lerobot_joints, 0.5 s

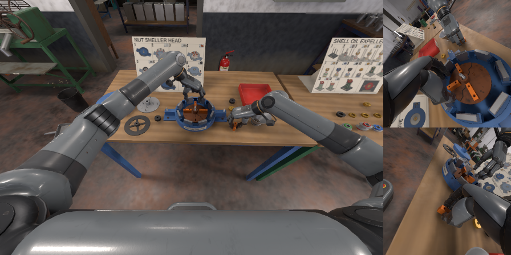R joints 25 67 -34 110 93 -58 -41, 518 -223 17, 0 1 -100, 30 95 1, 6, tips 17 34 123, 24 57 124, 6 57 124, -14 43 56. L joints 62 25 -44 69 85 -74 -46, 644 -9 86, 1 0 -100, -2 100 0, 48, tips 17 -14 124, 26 -79 125, 6 -79 124, -13 -40 67. Torso joints 627. Base. Head 0 54. Camera 123 0 552, 58 0 -81, 0 -100 0
{"right_j1.pos": 24.6, "right_j2.pos": 67.5, "right_j3.pos": -33.8, "right_j4.pos": 110.3, "right_j5.pos": 92.7, "right_j6.pos": -58.4, "right_j7.pos": -40.8, "right_grip.pos": 6, "right_thumb_x.pos": 16.7, "right_thumb_y.pos": 34.2, "right_thumb_z.pos": 122.5, "right_index_x.pos": 24.4, "right_index_y.pos": 56.6, "right_index_z.pos": 124.3, "right_middle_x.pos": 5.6, "right_middle_y.pos": 56.8, "right_middle_z.pos": 123.9, "right_ring_x.pos": -13.6, "right_ring_y.pos": 43.1, "right_ring_z.pos": 56.1, "left_j1.pos": 61.9, "left_j2.pos": 25.4, "left_j3.pos": -43.8, "left_j4.pos": 69.4, "left_j5.pos": 84.9, "left_j6.pos": -74.5, "left_j7.pos": -46.2, "left_grip.pos": 50, "left_thumb_x.pos": 16.6, "left_thumb_y.pos": -14.4, "left_thumb_z.pos": 123.6, "left_index_x.pos": 26.5, "left_index_y.pos": -79.0, "left_index_z.pos": 124.6, "left_middle_x.pos": 5.6, "left_middle_y.pos": -79.4, "left_middle_z.pos": 124.3, "left_ring_x.pos": -13.1, "left_ring_y.pos": -40.1, "left_ring_z.pos": 66.6, "t1.pos": 627.1, "forward.pos": 0.0, "left.pos": 0.0, "turn_left.pos": 0.0, "pan.pos": 0.1, "tilt.pos": 54.3}

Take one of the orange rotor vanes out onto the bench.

{"right_j1.pos": 24.7, "right_j2.pos": 67.4, "right_j3.pos": -33.9, "right_j4.pos": 110.1, "right_j5.pos": 92.6, "right_j6.pos": -58.5, "right_j7.pos": -40.9, "right_grip.pos": 0, "right_thumb_x.pos": 19.7, "right_thumb_y.pos": 57.6, "right_thumb_z.pos": 113.1, "right_index_x.pos": 23.4, "right_index_y.pos": 42.9, "right_index_z.pos": 118.9, "right_middle_x.pos": 5.6, "right_middle_y.pos": 45.5, "right_middle_z.pos": 118.6, "right_ring_x.pos": -13.4, "right_ring_y.pos": 42.7, "right_ring_z.pos": 56.4, "left_j1.pos": 63.6, "left_j2.pos": 22.7, "left_j3.pos": -44.2, "left_j4.pos": 64.9, "left_j5.pos": 85.6, "left_j6.pos": -74.9, "left_j7.pos": -49.6, "left_grip.pos": 51, "left_thumb_x.pos": 16.7, "left_thumb_y.pos": -14.3, "left_thumb_z.pos": 123.6, "left_index_x.pos": 26.0, "left_index_y.pos": -79.3, "left_index_z.pos": 124.6, "left_middle_x.pos": 5.6, "left_middle_y.pos": -80.0, "left_middle_z.pos": 124.2, "left_ring_x.pos": -13.5, "left_ring_y.pos": -40.6, "left_ring_z.pos": 65.8, "t1.pos": 626.9, "forward.pos": 0.0, "left.pos": 0.0, "turn_left.pos": 0.0, "pan.pos": 0.2, "tilt.pos": 54.3}
